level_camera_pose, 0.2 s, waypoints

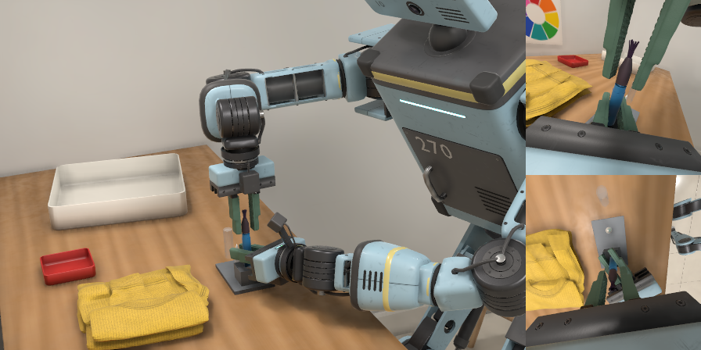R -70 618 1454, 0 100 0, 92 0 40, 24. L -83 678 1467, -71 13 69, 70 0 71, 14. Base. Camera 739, -2 34 94, 100 6 0
R483655614500600500592500540024 L479669617429513569570500571014 B500500500

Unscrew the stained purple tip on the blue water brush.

R482655614500600500591500541000 L479670617430513570571500571000
